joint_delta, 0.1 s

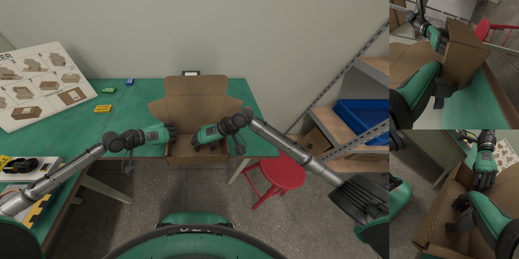R joints 35 38 -48 109 69 -68 -44, 404 -45 818, 8 1 -100, 1 100 1, 44, tips 15 17 125, 21 77 126, 4 76 125, -12 77 122, -28 78 109. L joints 11 54 -31 119 68 -31 -67, 452 117 837, 62 -14 -77, -4 98 -21, 5, tips 16 -45 123, 21 -64 124, 4 -66 125, -12 -68 121, -27 -71 109. Torso joints 263. Base. Head 0 46. Camera 123 0 1309, 62 0 -79, 0 -100 0

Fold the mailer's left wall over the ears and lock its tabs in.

R492500498487503511485485t500503500i500497500m500500500r500500499l499501500 L506484495503438474539495t503488496i500502500m500503499r500505499l499504500 B500500500
